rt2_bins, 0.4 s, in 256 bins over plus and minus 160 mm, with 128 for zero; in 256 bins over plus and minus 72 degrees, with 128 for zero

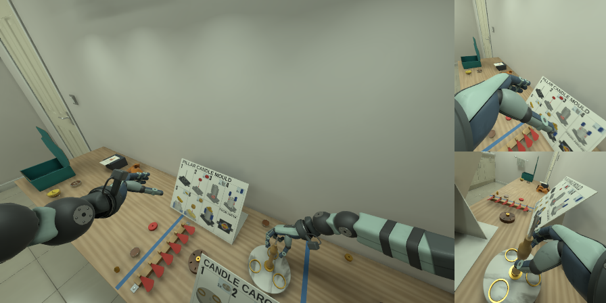R 451 -143 151, -41 33 -85, 63 77 -1, 38, tips 13 14 105, 20 65 106, 5 65 105, -8 34 56. L 454 251 440, 63 -55 -55, -66 -75 0, 81, tips 13 10 103, 18 -89 104, 3 -89 105, -11 -90 102. Base. Camera 144 7 745, 86 7 -51, 8 -100 0

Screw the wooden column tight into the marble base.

0 128 131 128 128 128 211 134 128 128 128 128 128 128 128 128 128 128 128 128 128 129 128 128 128 128 0 128 128 128 128 128 128 128 128 128 128 128 128 128 128 128
